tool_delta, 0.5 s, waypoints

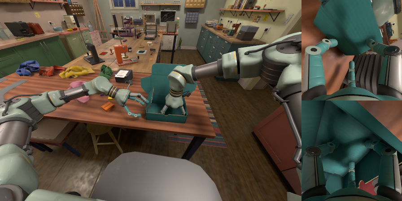R 120 452 376, 0 100 0, -7 0 -100, 72, tips 0 -44 147, 38 22 146, -38 22 146. L -46 397 381, 86 48 -14, 47 -87 -12, 80, tips 0 48 147, 41 -24 147, -41 -24 147. Base. Camera 470, 0 68 73, 100 0 0

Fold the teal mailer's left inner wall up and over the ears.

R499501517500500500505t500501500i497498501m487502502 L517508514498507497501t500500500i500500501m500500500 B500500500
